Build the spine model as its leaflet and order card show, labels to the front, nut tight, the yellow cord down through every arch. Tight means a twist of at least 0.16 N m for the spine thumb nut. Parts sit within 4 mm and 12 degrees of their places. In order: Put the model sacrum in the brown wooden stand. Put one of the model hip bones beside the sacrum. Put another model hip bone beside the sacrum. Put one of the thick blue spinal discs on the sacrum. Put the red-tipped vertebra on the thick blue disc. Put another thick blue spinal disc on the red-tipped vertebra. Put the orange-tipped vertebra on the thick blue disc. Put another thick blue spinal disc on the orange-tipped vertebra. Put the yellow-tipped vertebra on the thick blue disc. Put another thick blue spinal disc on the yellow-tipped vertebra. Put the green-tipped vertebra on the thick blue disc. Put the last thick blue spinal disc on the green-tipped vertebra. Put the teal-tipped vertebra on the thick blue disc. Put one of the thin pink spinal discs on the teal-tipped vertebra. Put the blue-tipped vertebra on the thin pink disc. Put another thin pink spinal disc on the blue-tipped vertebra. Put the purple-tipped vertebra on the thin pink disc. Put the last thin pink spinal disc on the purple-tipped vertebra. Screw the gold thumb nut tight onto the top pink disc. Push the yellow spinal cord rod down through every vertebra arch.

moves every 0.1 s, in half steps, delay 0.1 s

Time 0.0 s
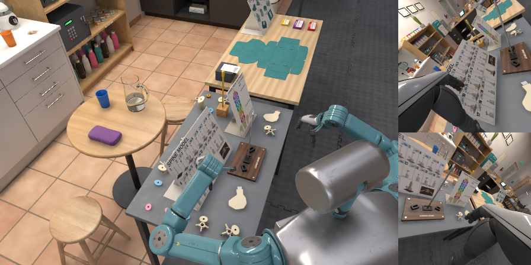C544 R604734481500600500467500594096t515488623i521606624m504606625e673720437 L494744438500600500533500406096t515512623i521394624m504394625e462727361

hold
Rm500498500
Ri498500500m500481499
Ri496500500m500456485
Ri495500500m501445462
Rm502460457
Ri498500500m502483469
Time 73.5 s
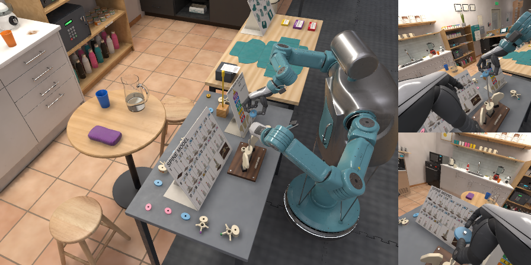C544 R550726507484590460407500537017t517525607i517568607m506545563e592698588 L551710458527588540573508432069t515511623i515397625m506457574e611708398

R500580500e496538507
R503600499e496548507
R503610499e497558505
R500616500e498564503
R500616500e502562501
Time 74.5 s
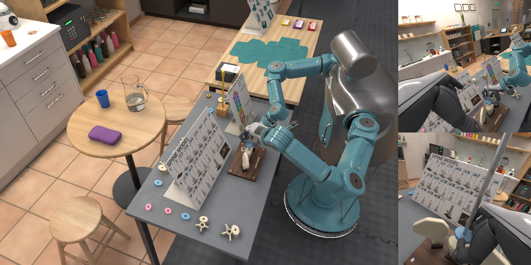C544 R550777507484590460407500536016t517525607i517569608m506545563e592724589 L551710458527588540573508432069t515511623i515397625m506457574e611708398

R501538498t501504498i501496499
R500520500t500501500i500498500
R500510500t500499500i500501500
Rt500498500
Rt500497500i500502499
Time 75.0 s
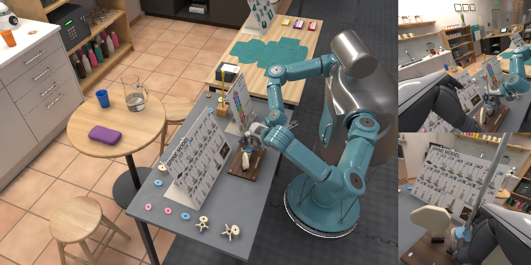C544 R550785507484590460407500536018t517524606i517570608m506545563e593730588 L551710458527588540573508432069t515511623i515397625m506457574e611708398

Rt499497500i499503500
hold
Rm500499503
Rt500499500m500500506
R501494503m500499507
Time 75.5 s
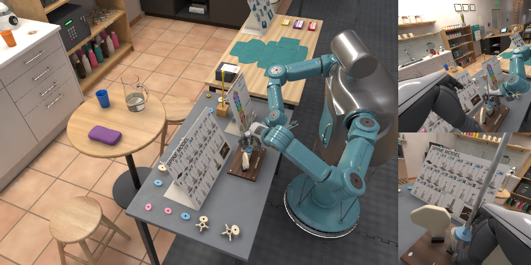C544 R550785507484590460407500536022t516522606i517572608m506544565e593730588 L551710458527588540573508432069t515511623i515397625m506457574e611708398

R503482506m500500506
R506468515m500500505
R507452524
R501438539504496497500m500500502e497456542
R494430556507490495500e500442557
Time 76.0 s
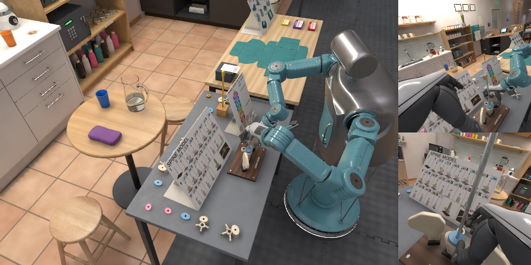C544 R551776511484590460407500536022t516521606i517573608m506544573e593727592 L551710458527588540573508432069t515511623i515397625m506457574e611708398

R488422571512484495500m500500501e508436568
R484416583514482496500e517434576
R478414589514480496500e524434575
R474416591516478495500
R473418593518478496500
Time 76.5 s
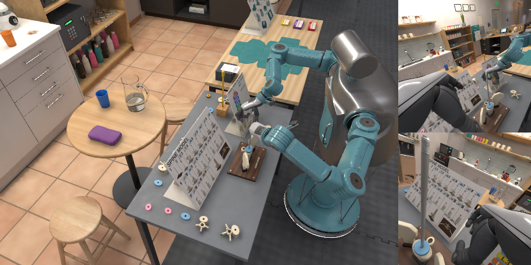C544 R547755532493595469402500521022t516521606i517573608m506544574e596710610 L551710458527588540573508432069t515511623i515397625m506457574e611708398

R472422595518478496500
R470428595517478498500
R468432594517478498500
R469440588517480498500e528470532
R472450574514482499500e521476521
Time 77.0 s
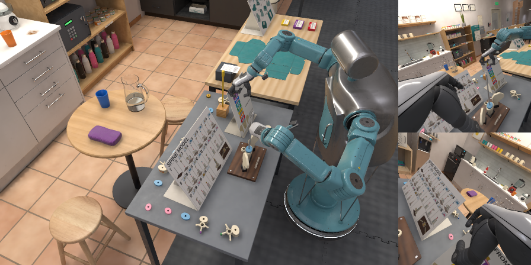C544 R539736557500599484400500502022t516521606i517573608m506544574e605699624 L551710458527588540573508432069t515511623i515397625m506457574e611708398

R478464556511486501500e514482512
R486478538506492501500
R493488521504496500500
R495496509
hold
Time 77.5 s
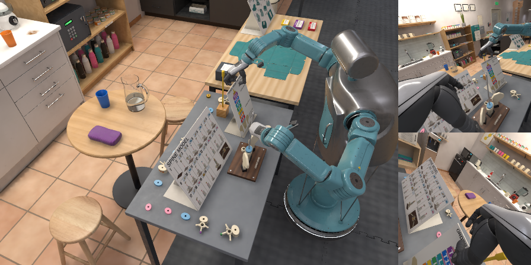C544 R535729569501600491400500493022t516521606i517573608m506544574e608695628 L551710458527588540573508432069t515511623i515397625m506457574e611707398

hold
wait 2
Rt501498504i500504506m500500505
Rt502489514i501515515m499504523
Rt501477517i503526516m499527543
Rt498472511i504526508m500551543
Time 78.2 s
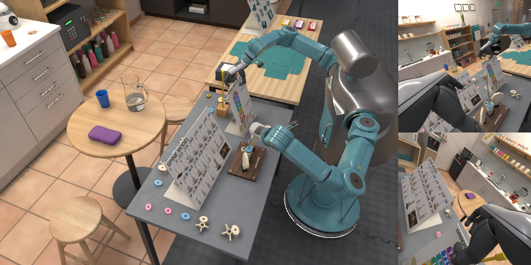C544 R535729569501600491400500493035t518514616i516584620m506544590e608695628 L551710458527588540573508432069t515511623i515397625m506457574e611707398

Rt498478503i505513502m501557525
Rt498489499i505504500m502532507
Rt499496499i504502500m501517500
hold
R501500503t500506501i500496500m500498499
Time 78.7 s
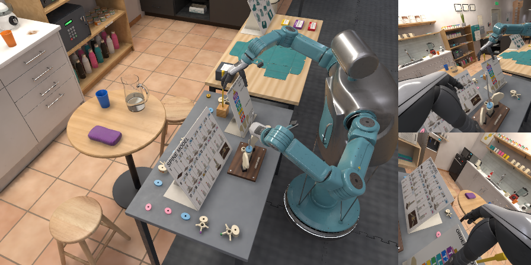C544 R535729569501600491400500493096t515488623i524605625m506604626e608695628 L551710458527588540573508432069t515511623i515397625m506457574e611707398

R496498511502498501500t500512501i500489501m500489499
R491496525504494500500t500516501i500488501m500489500
R484496549509488500500t500513500i500488500m500488500
R477494574512484502500t500502500i500499500m500498500
R471494596514480503500t500506500i500496500m500495500
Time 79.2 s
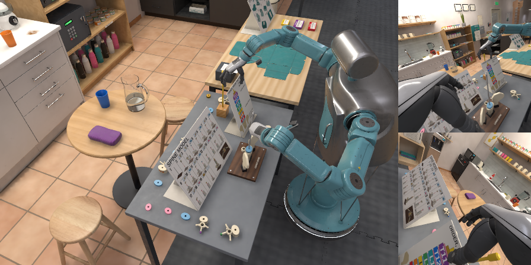C544 R532728577501600496401500486070t515505624i524590626m506591625e609695629 L551710458527588540573508432069t515511623i515397625m506457574e611707398

R470498611517476503500t500503500i500497500m500496500
R471510617520474505500m500495500e520510522
R476522617521474507500i500501500m500499500e523512524
R486540611520474509500t500505500i500499500m500498500
R495558603518476508500t499500500i500499500
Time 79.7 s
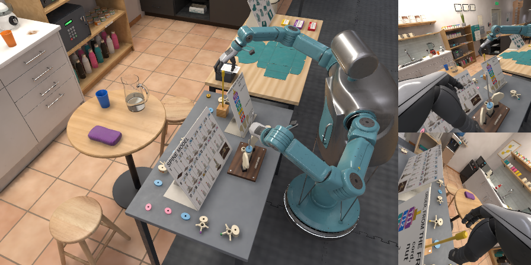C544 R525731607496599512406500465065t515508624i524588626m506587625e614698635 L551710458527588540573508432069t515511623i515397625m506457574e611708398

R504582587518476508500t500502500i500499500
R508600568517474510500t500498500i500498500
R512612548517474510500
R513618530516474512500e527546522
R512624511516474512500e523544515
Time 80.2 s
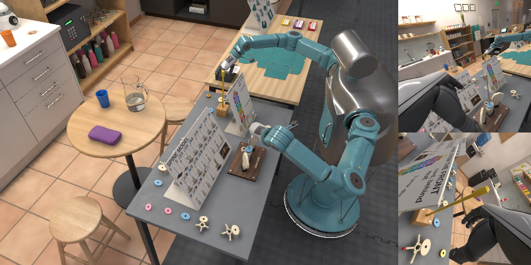C544 R526755626483595525417500444062t515509624i524586626m506585625e622710643 L551710458527588540573508432069t515511623i515397625m506457574e611707398

R511626501516476512500e518548508
R508616498514478512500e511548501
R505606498510480510500e505544496
R501586503507486508500
R497564505504492505500
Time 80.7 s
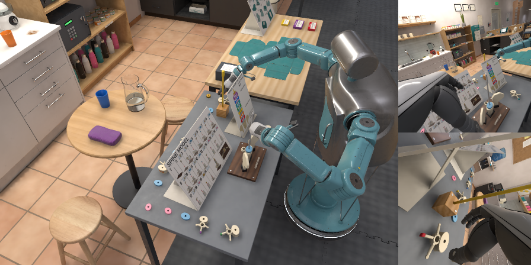C544 R528786627468589531430500428062t515508624i524585626m506585625e626722644 L551710458527588540573508432069t515511623i515397625m506457574e611708398

R495540504503496502500
R495522502
R496510503
R499506502
hold
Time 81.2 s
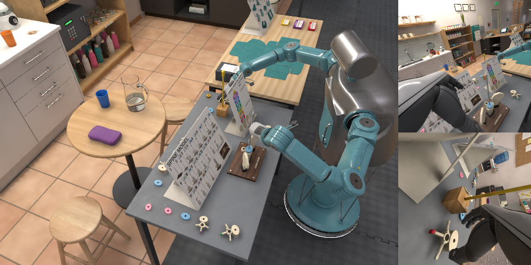C544 R526794628466588532432501426062t515508624i524585626m506585625e624727642 L551710458527588540573508432069t515511623i515397625m506457574e611708398

hold
R500500500
R496508503499498502500
R491520509
R488534514
R485540515
